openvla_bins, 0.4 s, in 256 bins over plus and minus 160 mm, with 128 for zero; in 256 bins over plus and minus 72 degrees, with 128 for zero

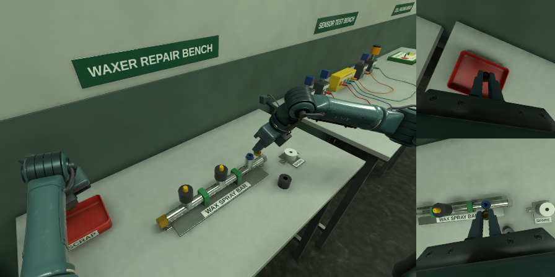R 161 29 670, -28 55 78, 73 -40 55, 13. L -371 169 557, -33 53 78, 68 -44 59, 13. Base. Camera 1419, -1 -80 -60

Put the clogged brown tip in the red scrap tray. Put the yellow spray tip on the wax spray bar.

128 128 128 128 128 128 0 124 133 130 128 127 128 1 128 128 128
